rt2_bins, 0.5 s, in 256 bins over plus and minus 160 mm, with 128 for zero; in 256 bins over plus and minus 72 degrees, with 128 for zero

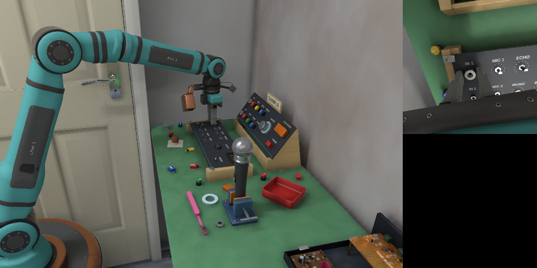R 688 461 56, 1 0 -100, 38 -92 0, 26. Camera 730 -729 571, -7 90 -44, 100 7 -1

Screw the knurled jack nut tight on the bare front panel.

0 128 128 128 128 128 108 254
